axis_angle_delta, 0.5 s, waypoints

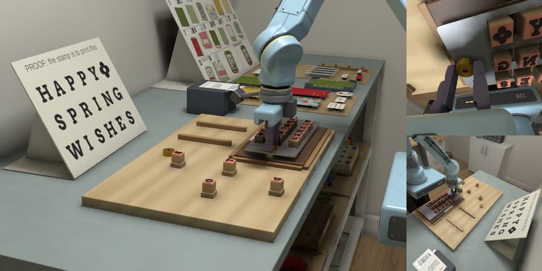R 425 59 884, -1 0 -100, -3 -100 0, 24. Camera 135 1246 1287, 34 -89 -31, -93 -36 2

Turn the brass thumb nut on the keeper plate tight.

position: -0.8 0.3 0.0; rotation: -0.01 0.00 -1.00 40.3; gripper: 1.9
